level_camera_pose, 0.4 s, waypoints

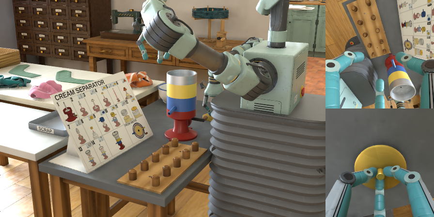R 240 656 1902, 0 100 0, 99 0 13, 13, tips 0 -14 147, 14 8 147, -12 7 147. L -20 293 1447, 0 100 0, -96 0 29, 67, tips 0 42 146, 36 -21 146, -36 -21 147. Base. Camera 675, 0 32 95, 100 0 0
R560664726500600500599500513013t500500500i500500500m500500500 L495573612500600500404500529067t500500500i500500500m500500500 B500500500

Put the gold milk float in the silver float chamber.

R560659726500600500599500513000t500510496i487493494m510494493 L495573612500600500404500529068m500499500
